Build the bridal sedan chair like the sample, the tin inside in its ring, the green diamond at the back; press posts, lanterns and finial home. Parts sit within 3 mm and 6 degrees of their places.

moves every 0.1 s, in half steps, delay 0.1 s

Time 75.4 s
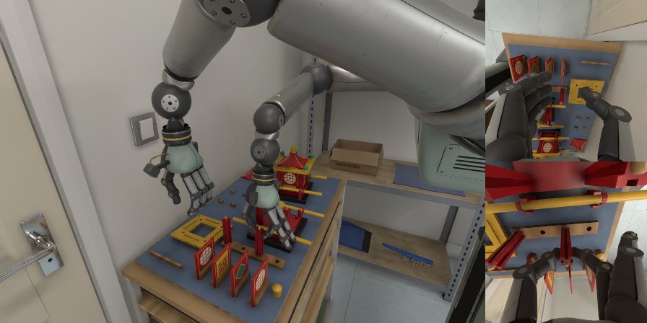C523 R509615392492598485587500450010t500486644i523588641m500513646r477592638e558520458 L466578377500600500413500550046t500532645i523470647m500470647r477470647e504482317

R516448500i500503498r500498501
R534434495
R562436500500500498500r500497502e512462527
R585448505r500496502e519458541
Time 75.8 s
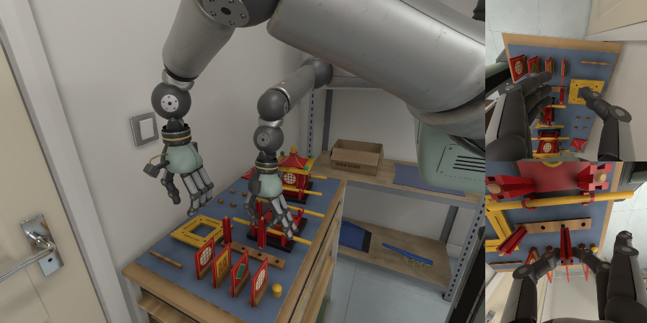C523 R512605391491598485587500450010t500486644i523585643m500513646r477588641e559514460 L466578377500600500413500550046t500532645i523470647m500470647r477470647e504482317

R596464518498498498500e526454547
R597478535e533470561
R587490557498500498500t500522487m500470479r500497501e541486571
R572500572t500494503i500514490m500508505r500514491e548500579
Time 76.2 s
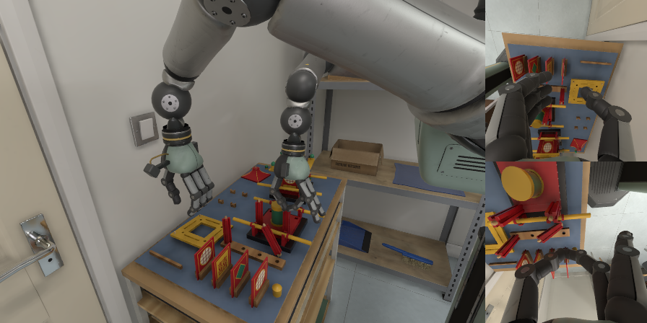C523 R531596395492598485587499450000t500492641i523586642m500503641r477584643e565505471 L466578377500600500413500550046t500532645i523470647m500470647r477470647e504482317

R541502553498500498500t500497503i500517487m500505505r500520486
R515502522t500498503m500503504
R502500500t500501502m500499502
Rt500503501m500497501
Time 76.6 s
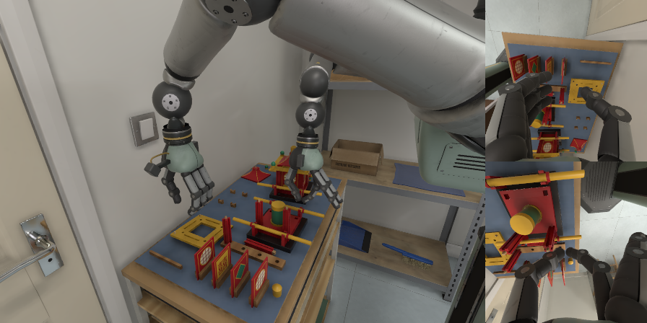C523 R540597406493598483587498450001t500489644i523599633m500507646r477600632e572505483 L466578377500600500413500550046t500532645i523470647m500470647r477470647e504482317

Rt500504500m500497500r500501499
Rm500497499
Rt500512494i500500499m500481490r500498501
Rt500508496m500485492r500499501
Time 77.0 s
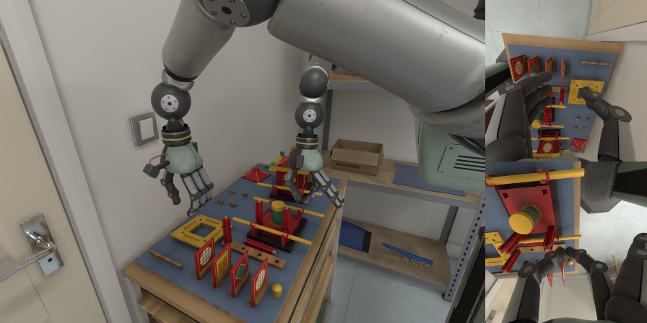C523 R540597406493598484587498450000t500491645i523601631m500506647r477602629e571505482 L466578377500600500413500550046t500532645i523470647m500470647r477470647e504482317

Rt500497498i500502498m500500497
Rt500486500m500515500r500501499
Rt500484501i500504496m500519501
Rt500486501i500504496r500501499
